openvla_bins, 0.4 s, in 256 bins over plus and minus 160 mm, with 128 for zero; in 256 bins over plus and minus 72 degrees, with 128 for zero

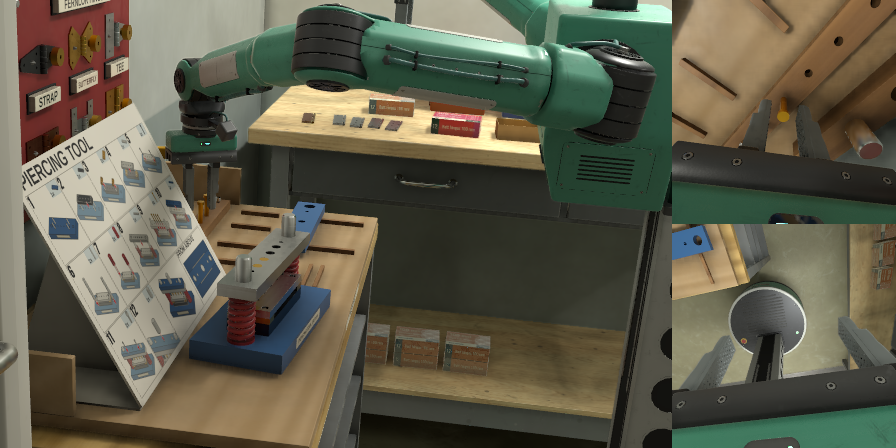R 125 -357 1855, -7 95 30, 16 -29 94, 110. L -230 -38 1671, -6 95 31, -92 7 -39, 27. Base. Camera 566, 6 -95 -31

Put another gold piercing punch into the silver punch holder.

128 128 128 128 128 128 255 128 128 128 129 128 128 0 128 128 128
